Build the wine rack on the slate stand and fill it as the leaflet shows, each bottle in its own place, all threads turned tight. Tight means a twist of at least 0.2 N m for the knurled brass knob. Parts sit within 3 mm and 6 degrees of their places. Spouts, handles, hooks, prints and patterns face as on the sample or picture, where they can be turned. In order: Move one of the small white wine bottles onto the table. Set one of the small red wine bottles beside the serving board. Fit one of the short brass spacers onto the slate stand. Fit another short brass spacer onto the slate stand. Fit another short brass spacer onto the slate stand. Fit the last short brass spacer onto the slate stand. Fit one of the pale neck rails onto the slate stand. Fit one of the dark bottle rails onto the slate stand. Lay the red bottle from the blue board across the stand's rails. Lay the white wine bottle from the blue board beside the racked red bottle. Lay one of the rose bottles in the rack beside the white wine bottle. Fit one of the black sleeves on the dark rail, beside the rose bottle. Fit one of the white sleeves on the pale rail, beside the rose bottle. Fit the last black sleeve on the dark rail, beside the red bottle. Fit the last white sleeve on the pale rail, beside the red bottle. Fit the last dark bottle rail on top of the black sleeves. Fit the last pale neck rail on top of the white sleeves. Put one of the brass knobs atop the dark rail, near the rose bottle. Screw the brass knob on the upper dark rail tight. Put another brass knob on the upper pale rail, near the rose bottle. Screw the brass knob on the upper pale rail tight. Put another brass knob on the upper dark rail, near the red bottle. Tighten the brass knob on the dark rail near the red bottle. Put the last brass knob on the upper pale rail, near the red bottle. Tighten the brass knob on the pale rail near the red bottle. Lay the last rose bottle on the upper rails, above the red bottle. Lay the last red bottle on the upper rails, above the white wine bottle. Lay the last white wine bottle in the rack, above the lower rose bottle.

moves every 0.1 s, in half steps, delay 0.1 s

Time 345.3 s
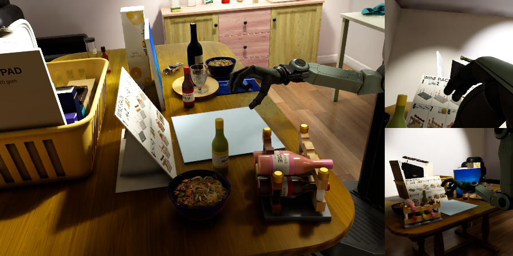C528 R534620526439553441429431512065t519514649i531598650m508598650r487548580e673621548

R474516584476530490500
R474518584476530490500
R475516585478530491500
R475518585478530491500
R474518584478530491500
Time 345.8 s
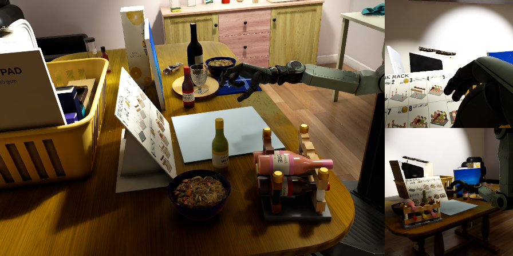C528 R527623547429546447430442543065t519514649i531598650m508598650r487548580e672622548

R474518582478530491500
R476516579477530493500
R477516575479528493500
R478516569481526494500
R479518567483524495500
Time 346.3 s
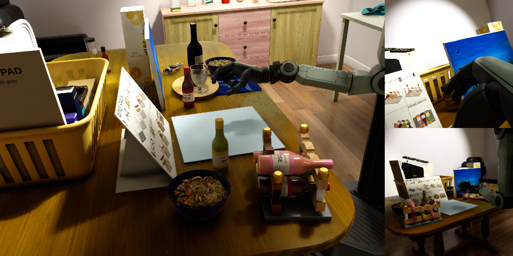C528 R520626570420541457442460571065t519514649i531598650m508598650r487548580e666622549

R480516563484524496500
R481516561483524495500
R481516561482524497500
R479516561484524498500
R479518561484524498500
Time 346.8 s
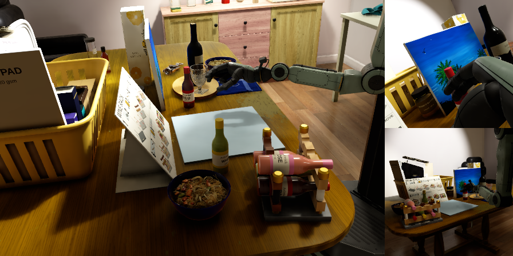C528 R514630588413538469458476588065t519514649i531598650m508598650r487548580e659621552

R478518562484524498500
R478518564484524498500
R474520563482524497500
R466524562481526499500
R462524549485522500500
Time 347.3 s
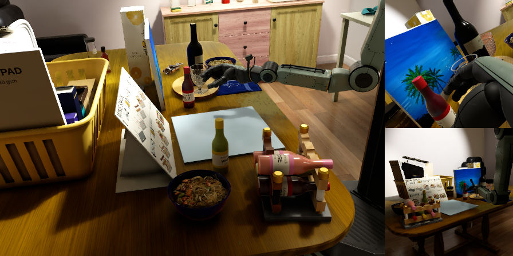C528 R506636607408535484481494598065t519514649i531598650m508598650r487548580e645619557

R465520527492514499500
R476512510496506498500
R490504502
hold
hold
